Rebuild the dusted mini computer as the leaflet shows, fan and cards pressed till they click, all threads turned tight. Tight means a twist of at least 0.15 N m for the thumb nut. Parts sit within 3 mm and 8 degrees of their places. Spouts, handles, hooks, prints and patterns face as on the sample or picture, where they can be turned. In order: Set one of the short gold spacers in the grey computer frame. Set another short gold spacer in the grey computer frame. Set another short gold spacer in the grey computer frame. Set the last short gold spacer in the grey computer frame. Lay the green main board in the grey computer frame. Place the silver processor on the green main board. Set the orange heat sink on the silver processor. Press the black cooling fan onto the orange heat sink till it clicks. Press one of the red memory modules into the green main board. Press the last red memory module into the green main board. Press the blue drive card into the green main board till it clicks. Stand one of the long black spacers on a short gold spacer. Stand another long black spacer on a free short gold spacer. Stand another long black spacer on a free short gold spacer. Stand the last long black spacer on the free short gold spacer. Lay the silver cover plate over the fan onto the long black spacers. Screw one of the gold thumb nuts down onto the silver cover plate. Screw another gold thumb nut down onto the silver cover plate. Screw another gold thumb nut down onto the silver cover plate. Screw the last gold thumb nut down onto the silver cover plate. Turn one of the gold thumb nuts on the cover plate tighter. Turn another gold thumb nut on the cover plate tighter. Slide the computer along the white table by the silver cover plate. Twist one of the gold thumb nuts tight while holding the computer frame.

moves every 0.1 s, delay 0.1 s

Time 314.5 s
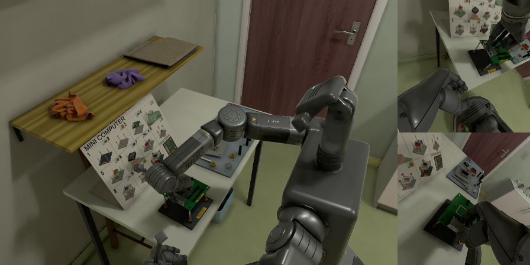C539 R481717427498600498552503586014t515529624i522559625m502558624r490543556l478541551e528656454 L485723374569562537568463436019t515471624i521436625m504436625r488435622l473433609e509665276

R501499500501498501500
R501499500501495502500
R501499501t502533486i498482492
hold
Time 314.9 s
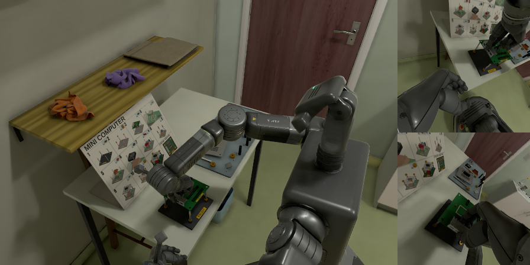C539 R481717427497600499548503588014t515529624i522559625m502558624r490543556l478541551e528655454 L485723374569562537568463436019t515471624i521436625m504436625r488435622l473433609e509665276

hold
hold
R501502500500500501500
R501505500500501501500e499508498
R501506500e500511499
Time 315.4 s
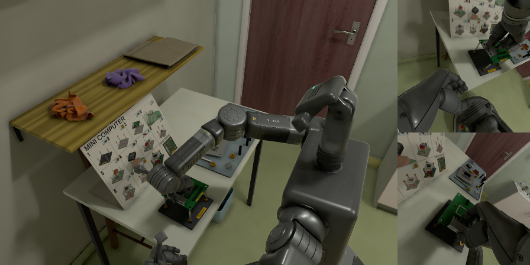C539 R480718427496600499548503588014t514529624i522559625m502558624r490543556l478541551e528657455 L485723374569562537568463436019t515471624i521436625m504436625r488435622l473433609e509665276

R501504501t501533486e500510499
R501502501
hold
hold
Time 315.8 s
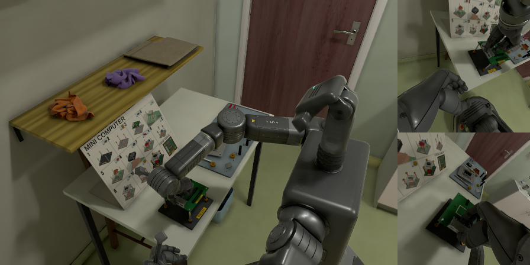C539 R480720427496600499549503587014t514529624i522559625m502558624r490543556l478541551e528659455 L485723374569562537568463436019t515471624i521436625m504436625r488435622l473433609e509665276

hold
R502505500
R502512500
R502519501e499517497
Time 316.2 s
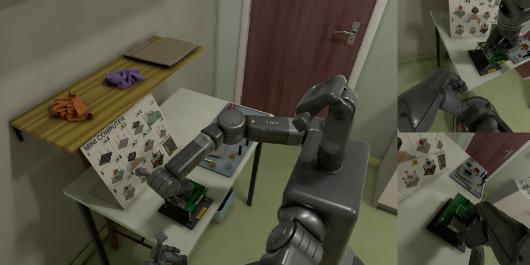C539 R481722427496600499549503587014t514529624i522559625m502558624r490543556l478541551e528660455 L485723374569562537568463436019t515471624i521436625m504436625r488435622l473433609e509665276

R501526501e500524497
R501533500t505535485i499485494m503487494
R498500501500500500500
R497500501
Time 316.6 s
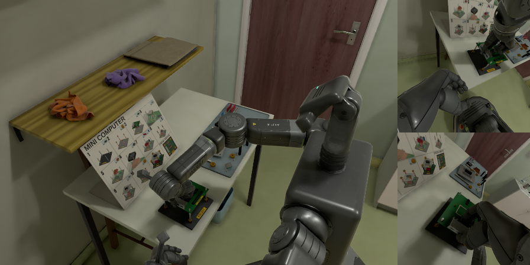C539 R481723427494600500549502587014t514526624i523555623m505555621r490543556l478541551e528664455 L486723373569563537568463436019t515471624i521436625m504436625r488435622l473433609e509665276

hold
L501498501
hold
R500501502e500496498
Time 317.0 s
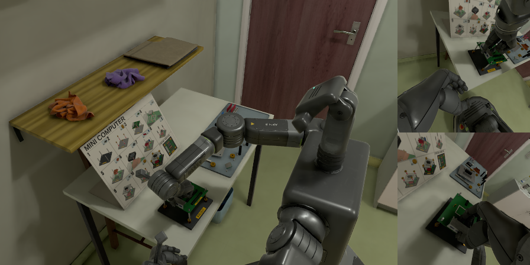C539 R480723427495600500549502587014t516527624i525557624m507556623r490543556l478541551e528664455 L485723374569562537568463436019t515471624i521436625m504436625r488435622l473433609e509665276

R501500501e499495497
R501499501
R501500501t501519494i498493497m499493497
R501500501500500499500t500499500i500499500m500499500
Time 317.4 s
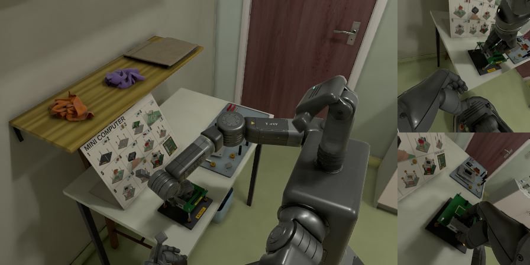C539 R480723427495600500549502587014t516527624i525557625m507556623r490543556l478541551e528663455 L485723374569562537568463436019t515471624i521436625m504436625r488435622l473433609e509665276

R501501501501499499500i500501500m500501500
R501503501t500499500i500502500m500502500
R501504500t500499500i500503500m500502500
R501504500t500498500i500503500m500503500
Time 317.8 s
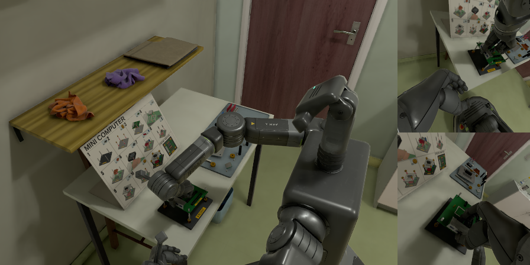C539 R481724428496600501549501587020t516525624i525560625m507559624r490543556l478541551e528663455 L485723374569562537568463436019t515471624i521436625m504436625r488435622l473433609e509665276

R501502500501500500500t500497499i500507500m500507500r500498504l500500502
Rt499500500i500507500m500508501r500499504l500499503
Rr500498507l501498506
Rt500502500i499503500m500503501l500499503
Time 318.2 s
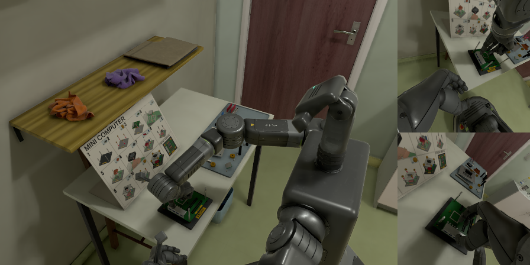C539 R480725427496600502548500587028t515523624i525566625m507566624r490542559l478541553e528664454 L485723374569562537568463436019t515471624i521436625m504436625r488435622l473433609e509665276

Rt500502500i499501501r500500503
R501494501m500501501r500500502l500500502
R501487501r500500502e500488499
R501482501e500483499
